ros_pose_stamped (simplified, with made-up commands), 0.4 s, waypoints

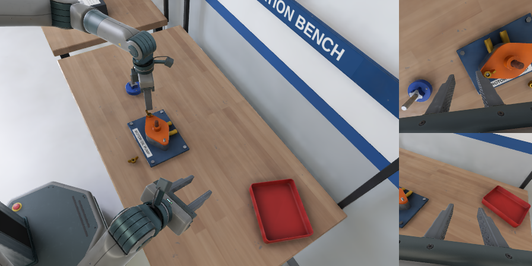R 590 -437 189, 78 25 -57, 31 -95 0, 55. L 632 -4 86, 0 -1 -100, -31 -95 1, 49. Camera 384 -684 910, 35 46 -82, 86 -51 8
right_pose: {position: {x: 0.5904, y: -0.4371, z: 0.1888}, orientation: {x: -0.876, y: -0.137, z: -0.457, w: 0.071}}
right_gripper: {position: 0.0551}
left_pose: {position: {x: 0.6320, y: -0.0041, z: 0.0861}, orientation: {x: 0.988, y: -0.157, z: 0.000, w: 0.003}}
left_gripper: {position: 0.0486}

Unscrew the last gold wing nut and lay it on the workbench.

right_pose: {position: {x: 0.5898, y: -0.4383, z: 0.1885}, orientation: {x: -0.876, y: -0.137, z: -0.457, w: 0.071}}
left_pose: {position: {x: 0.6039, y: -0.0380, z: 0.0858}, orientation: {x: 0.988, y: -0.157, z: -0.001, w: 0.001}}
